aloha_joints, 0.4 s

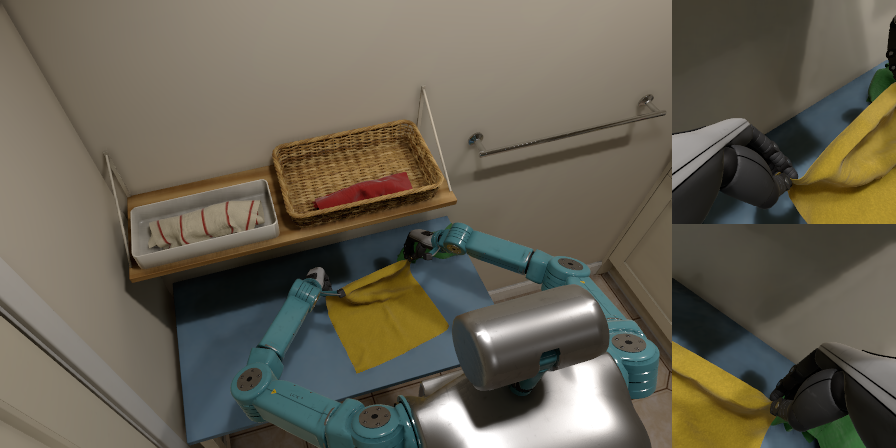R joints 65 20 -75 64 52 -42 45, 621 -62 96, -5 30 -95, 99 15 0, 0, tips 15 44 123, 21 56 126, 5 46 121. L joints 59 46 -71 85 55 -41 46, 574 209 102, -3 -31 -95, -100 7 1, 0, tips 11 -50 119, 20 -51 123, 4 -55 125. Torso joints 352. Base. Camera -164 346 1386, 60 -14 -79, -27 -96 -3
[1.035, 0.795, -1.245, 1.492, 0.957, -0.717, 0.799, 0.00, 0.011, -0.050, 0.119, 0.020, -0.051, 0.123, 0.004, -0.055, 0.125, 1.138, 0.350, -1.301, 1.125, 0.900, -0.739, 0.794, 0.00, 0.015, 0.044, 0.123, 0.021, 0.056, 0.126, 0.005, 0.046, 0.121, 0.352, 0.000, 0.000, 0.000]

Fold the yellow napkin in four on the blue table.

[1.038, 0.757, -1.250, 1.401, 0.995, -0.681, 0.736, 0.00, 0.020, -0.072, 0.106, 0.019, -0.034, 0.113, 0.005, -0.044, 0.119, 1.140, 0.288, -1.299, 0.985, 0.961, -0.685, 0.691, 0.00, 0.020, 0.075, 0.105, 0.019, 0.030, 0.112, 0.005, 0.043, 0.119, 0.352, 0.000, 0.000, 0.000]
